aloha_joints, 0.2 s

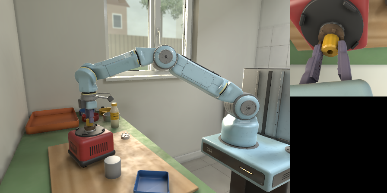R joints 26 54 9 55 -32 85 -57, 677 -258 1040, 0 0 -100, -23 97 0, 27. Torso joints 581. Base. Camera 787 510 1277, -43 -88 -18, -90 44 -1
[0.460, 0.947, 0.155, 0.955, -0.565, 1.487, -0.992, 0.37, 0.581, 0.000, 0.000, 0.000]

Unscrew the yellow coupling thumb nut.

[0.515, 0.938, 0.249, 0.990, -0.626, 1.460, -1.412, 0.01, 0.580, 0.000, 0.000, 0.000]
